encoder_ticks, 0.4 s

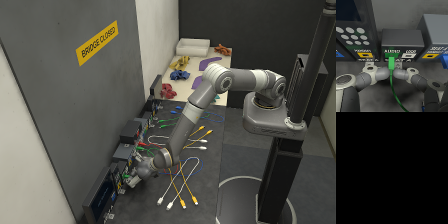R joints -49 62 -2 86 95 -38 53, 668 438 51, 73 -2 -68, -1 -100 2, 5, tips 0 -16 159, 30 126 156, 0 12 160, -30 122 159. Torso joints 869. Camera 226 1206 1047, 24 -78 -58, -96 -27 -3
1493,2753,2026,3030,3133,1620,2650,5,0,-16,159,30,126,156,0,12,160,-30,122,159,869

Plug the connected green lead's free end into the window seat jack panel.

1510,2767,2029,2997,3145,1628,2615,0,0,-3,151,30,126,155,0,-7,149,-30,127,154,869
